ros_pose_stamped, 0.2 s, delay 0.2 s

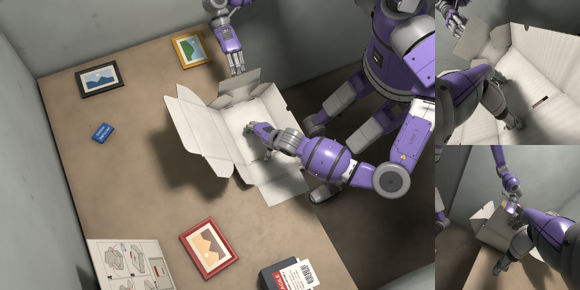R 420 -240 925, 2 31 -95, 6 95 31, 96, tips 15 -12 123, 22 106 124, 4 106 125, -13 107 122. L 449 26 816, 26 -4 -96, 5 100 -3, 96, tips 16 11 122, 21 -100 126, 4 -106 125, -13 -107 122. Base. Camera 835 549 2092, -18 -41 -90, -91 41 0
right_pose: {position: {x: 0.4198, y: -0.2395, z: 0.9250}, orientation: {x: 0.031, y: 0.987, z: 0.156, w: 0.003}}
right_gripper: {position: 0.0960}
right_thumb: {thumb_x: 0.0149, thumb_y: -0.0122, thumb_z: 0.1230}
right_index: {index_x: 0.0216, index_y: 0.1062, index_z: 0.1236}
right_middle: {middle_x: 0.0041, middle_y: 0.1061, middle_z: 0.1249}
right_ring: {ring_x: -0.0127, ring_y: 0.1068, ring_z: 0.1217}
left_pose: {position: {x: 0.4488, y: 0.0257, z: 0.8157}, orientation: {x: 0.021, y: 0.991, z: -0.016, w: 0.134}}
left_gripper: {position: 0.0960}
left_thumb: {thumb_x: 0.0157, thumb_y: 0.0107, thumb_z: 0.1222}
left_index: {index_x: 0.0208, index_y: -0.1003, index_z: 0.1257}
left_middle: {middle_x: 0.0036, middle_y: -0.1062, middle_z: 0.1253}
left_ring: {ring_x: -0.0125, ring_y: -0.1069, ring_z: 0.1215}
base: {forward: 0.0000, left: 0.0000, turn_left: 0.000}

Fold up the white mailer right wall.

right_pose: {position: {x: 0.4268, y: -0.2013, z: 0.9364}, orientation: {x: 0.011, y: 0.997, z: 0.082, w: 0.001}}
right_thumb: {thumb_x: 0.0153, thumb_y: -0.0127, thumb_z: 0.1227}
right_index: {index_x: 0.0209, index_y: 0.1053, index_z: 0.1233}
right_middle: {middle_x: 0.0042, middle_y: 0.1068, middle_z: 0.1254}
right_ring: {ring_x: -0.0126, ring_y: 0.1071, ring_z: 0.1216}
left_pose: {position: {x: 0.4481, y: 0.0289, z: 0.8044}, orientation: {x: 0.023, y: 0.991, z: -0.017, w: 0.131}}
left_gripper: {position: 0.0841}
left_thumb: {thumb_x: 0.0190, thumb_y: 0.0081, thumb_z: 0.1229}
left_index: {index_x: 0.0218, index_y: -0.0918, index_z: 0.1274}
left_middle: {middle_x: 0.0043, middle_y: -0.1058, middle_z: 0.1249}
